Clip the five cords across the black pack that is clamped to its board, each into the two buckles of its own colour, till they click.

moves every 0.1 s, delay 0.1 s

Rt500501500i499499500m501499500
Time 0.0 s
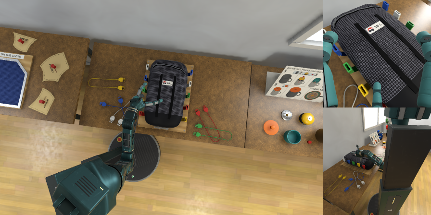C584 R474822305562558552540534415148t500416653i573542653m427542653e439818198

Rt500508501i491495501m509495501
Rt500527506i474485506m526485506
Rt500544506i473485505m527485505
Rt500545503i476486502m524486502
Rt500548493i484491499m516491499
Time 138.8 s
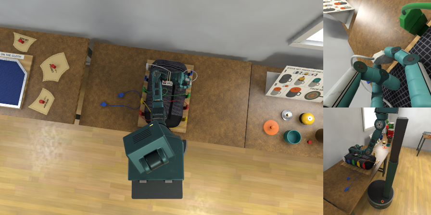C584 R541840332579561492440579510035t500529606i521512657m479512657e488808274

hold
R502505499
R502502500
R501500500
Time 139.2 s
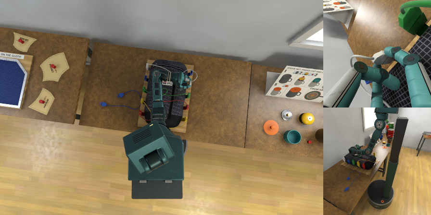C584 R541840332579561492439579510036t500530606i521512657m479512657e488808274

R501498500
R501498500
hold
hold
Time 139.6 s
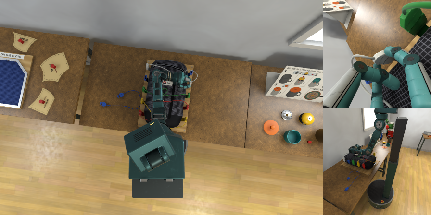C584 R541840332578562491439579509036t500530606i522513657m479512657e488808273

hold
Ri511506500m486508500
Ri517510500m483510500
R500499500i518510499m483510499
Ri511506499m490506499
Ri499500497m501500497
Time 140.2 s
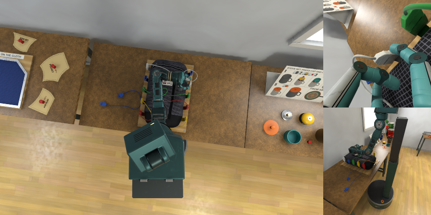C584 R541839332578562491439579509059t500529606i536521657m464521657e488808273

Ri495497497m505497497
Ri495497497
Ri497498498
Rm501499499
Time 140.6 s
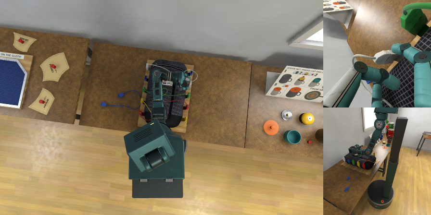C584 R541839332578562491439579509052t500530606i532518653m468519653e488808273

hold
hold
R490495501
R478490502
R469482504
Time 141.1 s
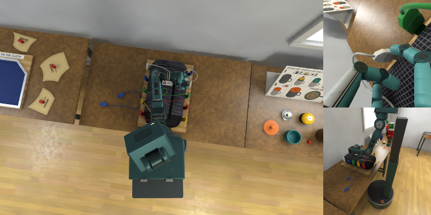C584 R536837332578562491439579509052t500529606i532518653m468518653e486808274

R464475505
R462468506501499502500
R462466506503496504500
R457473507505492508500
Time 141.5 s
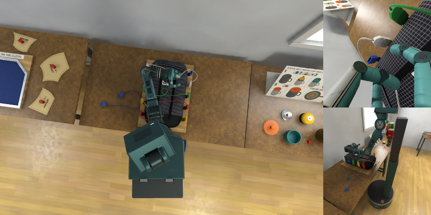C584 R520824335577564495436577509052t500530606i532518653m468518653e481807276

R449483508507488511500
R444489509508486513500
R443493508509485515500
R442496507509484517500
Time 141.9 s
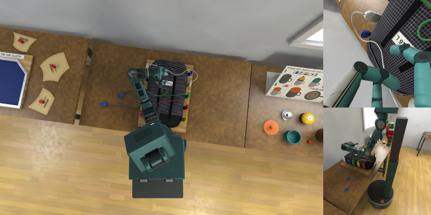C584 R496819339561577518422562503052t500530606i532518653m468518653e474807273

R443499505508483517500
R444502503508484517500
R443505501507485518500
R444510498505486519500
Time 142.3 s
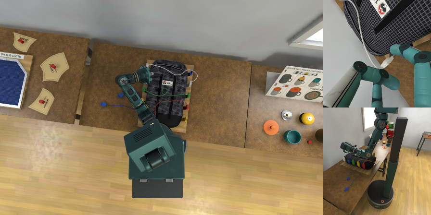C584 R469820341533586539409540488052t500529607i532518653m468518653e469808269

R445515494504488520500
R446519491502490520500
R448521488500492520500
R450525485497495521500
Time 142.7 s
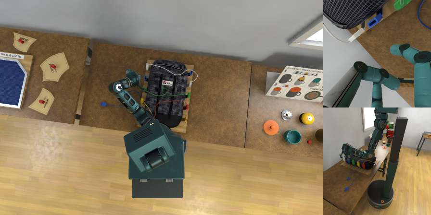C584 R444828337500589545404513474052t500530606i532518653m468518653e468809264

R453528482495497521500
R454529479492499521500
R456529476490501521500
R457528473488503520500
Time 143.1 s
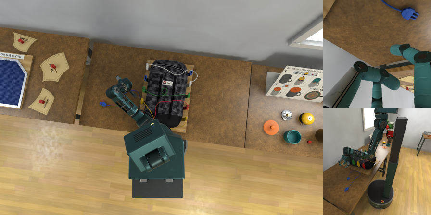C584 R423840328471589535406480473052t500529607i532518653m468518653e468810261

R458528471487505518500
R458526469486506517500
R458525468485506517500
R459523468485507516500
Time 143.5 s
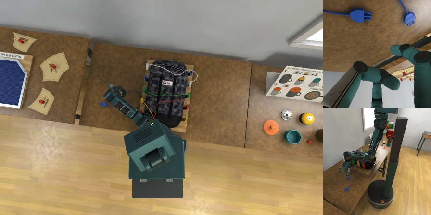C584 R404851313451585521413452488052t500530606i532518653m468518653e467810259

R461521468485508514500
R467519472487507511500
R475519479489505509500
R484519486493504506500
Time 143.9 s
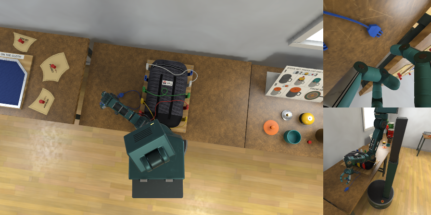C584 R389860301439578511422438507052t500529606i532518653m468518653e464809258

R492516493496502503500
R498510497
hold
hold
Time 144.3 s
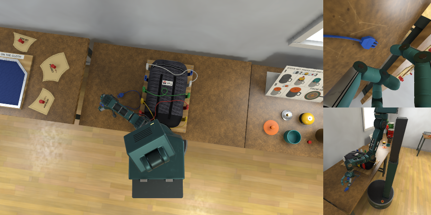C584 R386865299437577509424436511052t500530606i532518653m468518653e464809258

hold
R500511500500505501500
R500521499500510501500
R500525498500507500500
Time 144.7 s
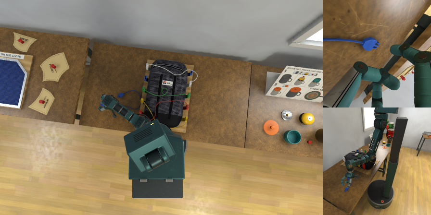C584 R386869299437576514426435517052t500530606i532518653m468518653e465810257

R500523499
R500518501
R500513501
R500508500
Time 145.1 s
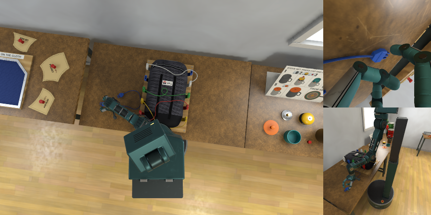C584 R386878299437576515426436518052t500529607i532518653m468518653e464809258

R500504500
hold
R500500500
hold
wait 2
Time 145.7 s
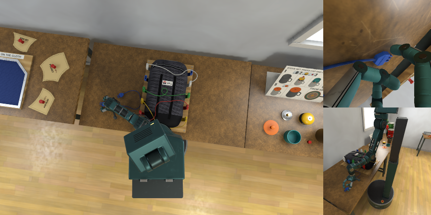C584 R386879299437576515426436518052t500530606i532518653m468518653e463809258

hold
hold
R501500499
hold
R500500500
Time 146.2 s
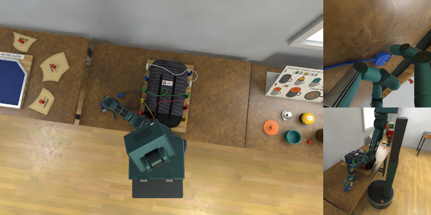C584 R386879298437577515426436518052t500530606i532518653m468518653e464809258

hold
hold
Ri484491500m515491500
hold
Ri484491499m516491500
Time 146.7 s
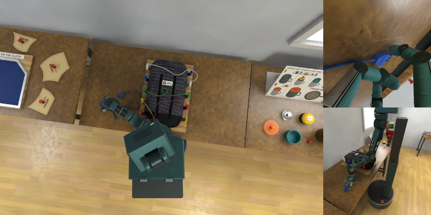C584 R386879298437576515426436518038t500529606i523513654m477513653e463809258

Ri489493498m512493499
Ri482490495m519489495
Ri480489493m520488493
hold
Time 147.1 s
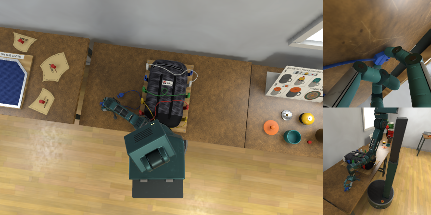C584 R387878298437576515426435518036t500529606i521512656m479512656e464809258

hold
hold
R500491500499501500500
R501480501498503500500
R506475505494510502500
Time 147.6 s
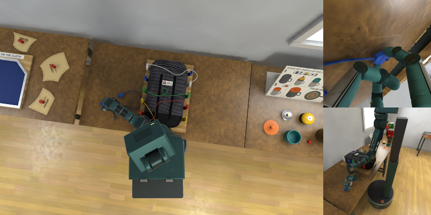C584 R387874299437576515426435520036t500530606i521512656m479512656e464809257

R513475509488518504500
R517477512483525505500
R520479515480529506500
R522480517478530507500
